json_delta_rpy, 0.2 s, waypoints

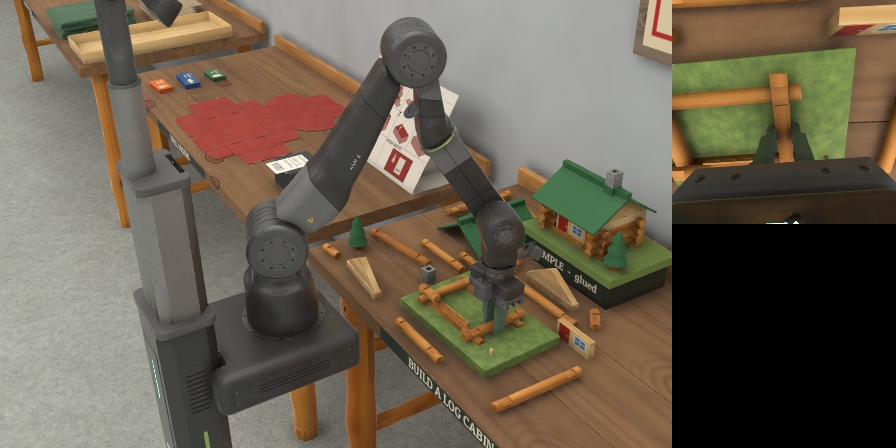R 425 -214 39, 0 1 -100, 4 -100 -1, 20. Base. Camera -432 -1228 1036, 39 77 -50, 88 -47 -4

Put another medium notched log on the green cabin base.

{"arm": {"position": {"x": -0.1, "y": -0.1, "z": -0.6}, "grip": 0.38}, "base": {"forward": -0.2, "left": -0.2, "turn_left": 0.0}}
